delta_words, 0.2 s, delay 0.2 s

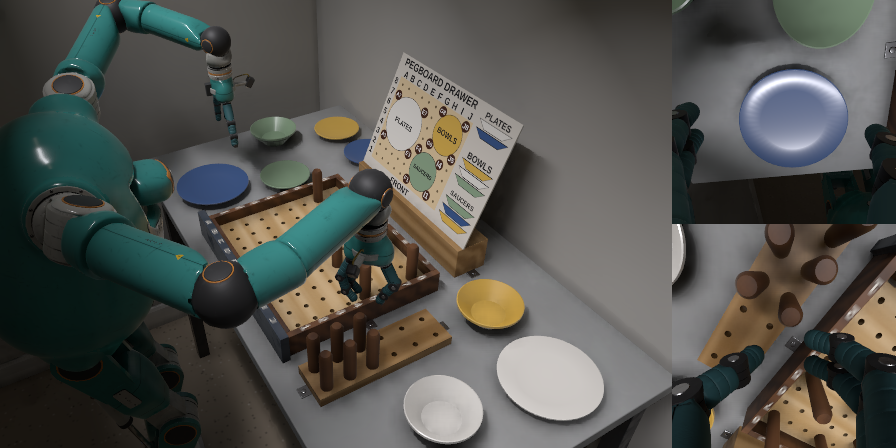R 46 819 820, 0 100 -1, -93 0 38, 31, tips 0 -25 146, 12 24 147, -12 24 146. L -296 808 1427, 0 100 0, 34 0 -94, 126, tips 0 75 145, 12 -74 147, -12 -74 147. Base. Camera 974, -1 62 78, 100 2 0

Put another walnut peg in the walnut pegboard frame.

R right 2 down 2 tipaway 0 open 1t500500500i500501500m500500500 L right 3 near 1 tipaway 0 B489509487
